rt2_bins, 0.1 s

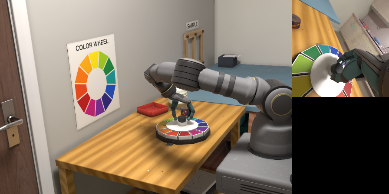R 438 -164 68, 1 0 -100, -84 -55 -1, 38, tips 12 13 104, 20 63 105, 3 63 105. Base. Camera -119 1016 552, 50 -82 -29, -86 -51 -6

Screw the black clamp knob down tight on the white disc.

0 129 128 128 128 128 170 121 128 129 128 128 127 128 128 128 128 128 128 128
